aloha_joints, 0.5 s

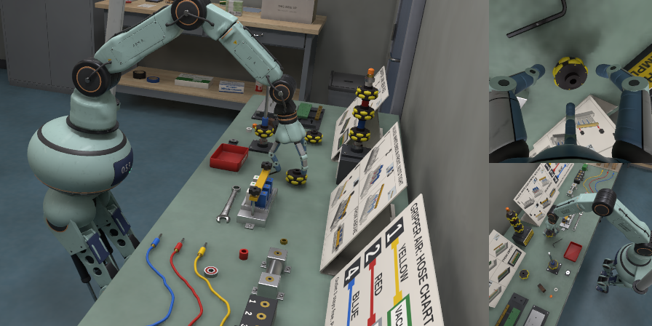R joints -2 39 84 3 35 -8, 623 28 64, 25 4 -97, 96 13 25, 88, tips 0 -52 147, 45 26 147, -45 26 146. Torso joints 280. Base. Camera 741 -1495 755, -16 89 -42, 97 21 8
[-0.032, 0.685, 1.465, 0.050, 0.607, -0.143, 0.62, 0.000, -0.052, 0.147, 0.045, 0.026, 0.147, -0.045, 0.026, 0.146, 0.280, 0.000, 0.000, 0.000]

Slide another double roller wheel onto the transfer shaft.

[-0.034, 0.762, 1.426, 0.052, 0.566, -0.144, 0.62, 0.000, -0.052, 0.147, 0.045, 0.026, 0.147, -0.045, 0.026, 0.146, 0.280, 0.000, 0.000, 0.000]
